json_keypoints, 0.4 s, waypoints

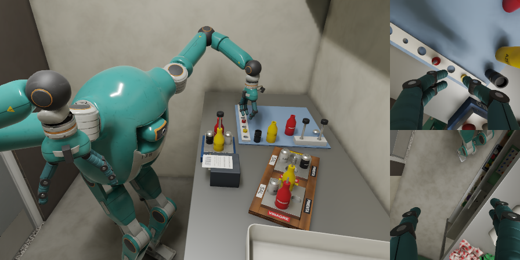R 270 -387 285, 0 0 -100, 50 87 0, 126, tips 0 -75 146, 12 74 147, -12 74 147. L 332 484 95, 0 1 -100, 85 -52 0, 27, tips 0 23 146, 12 -21 147, -12 -22 146. Base. Camera 726 -614 707, -46 72 -53, 84 54 0
{"right": {"points": [270.0, -386.6, 405.5, 233.9, -449.9, 285.3, 307.1, -323.5, 285.6], "thumb": [0.0, -74.9, 145.6], "index": [11.5, 73.6, 146.7], "middle": [-11.5, 73.6, 146.7]}, "left": {"points": [332.2, 482.2, 214.7, 352.5, 471.2, 94.6, 312.3, 495.9, 94.8], "thumb": [0.0, 22.6, 145.5], "index": [11.5, -21.5, 146.6], "middle": [-11.5, -21.8, 146.3]}, "base": [0.0, 0.0, 0.000]}

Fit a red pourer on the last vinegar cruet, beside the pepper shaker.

{"right": {"points": [270.3, -386.0, 405.6, 234.2, -449.7, 285.7, 307.4, -323.2, 285.5]}, "left": {"points": [301.4, 525.6, 191.4, 321.9, 514.3, 71.4, 281.8, 539.2, 71.5], "thumb": [0.0, 22.6, 145.6], "index": [11.5, -21.4, 146.7], "middle": [-11.5, -21.9, 146.2]}, "base": [0.0, 0.2, 0.000]}
